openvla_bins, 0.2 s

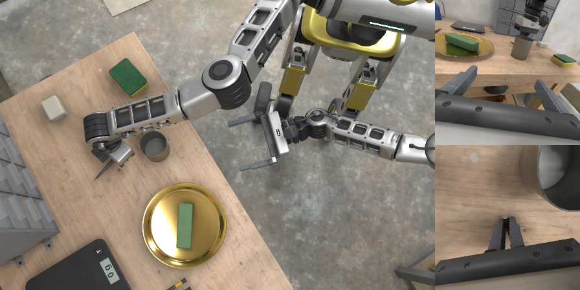R -264 24 1021, -6 28 96, 76 64 -14, 9. L 54 1 999, -96 27 12, -24 -95 21, 110. Camera 1016, 1 -22 -98

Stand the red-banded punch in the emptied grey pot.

128 127 123 128 128 128 0 128 128 128 128 128 128 255
